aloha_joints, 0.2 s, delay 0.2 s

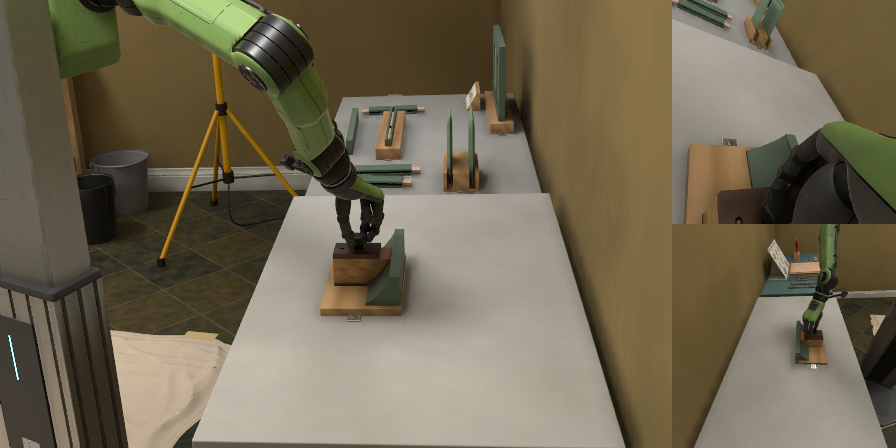R joints -52 70 109 -26 79, 290 -433 101, -1 0 -100, 98 -20 -1, 26, tips 14 26 124, 24 67 125, 7 67 124, -10 42 57. Torso joints 893. Base. Camera -1076 -1287 771, 78 51 -37, 53 -84 -5
[-0.903, 1.226, 1.906, -0.460, 1.385, 0.27, 0.014, 0.026, 0.124, 0.024, 0.067, 0.125, 0.007, 0.067, 0.124, -0.010, 0.042, 0.057, 0.893, 0.000, 0.000, 0.000]

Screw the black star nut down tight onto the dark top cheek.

[-0.826, 1.104, 1.974, -0.728, 1.476, 0.11, 0.019, 0.057, 0.112, 0.022, 0.051, 0.120, 0.006, 0.054, 0.119, -0.010, 0.043, 0.055, 0.893, 0.000, 0.000, 0.000]
